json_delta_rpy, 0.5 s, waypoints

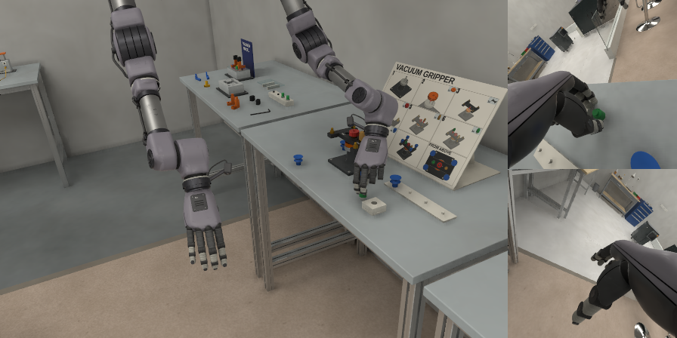R 615 -96 43, 0 0 -100, 100 0 0, 96, tips 15 -12 123, 26 105 124, 5 106 125, -16 106 122, -40 102 103. L 488 339 46, 0 0 -100, -77 64 0, 32, tips 15 -23 125, 23 -71 126, 5 -71 126, -11 -40 66, -27 -37 60. Base. Camera 1408 -143 640, -87 17 -46, 23 97 -8

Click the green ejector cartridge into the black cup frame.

{"right": {"position": {"x": 0.0, "y": 0.1, "z": 0.0}}, "left": {"position": {"x": 0.4, "y": 0.6, "z": -15.7}, "grip": 0.01, "thumb": {"thumb_x": 0.3, "thumb_y": -11.0, "thumb_z": -1.2}, "index": {"index_x": -1.1, "index_y": 11.0, "index_z": -0.4}, "middle": {"middle_x": 0.0, "middle_y": 10.5, "middle_z": -1.3}, "ring": {"ring_x": -0.1, "ring_y": 0.0, "ring_z": 0.1}, "little": {"little_x": -0.1, "little_y": -0.1, "little_z": -0.3}}}
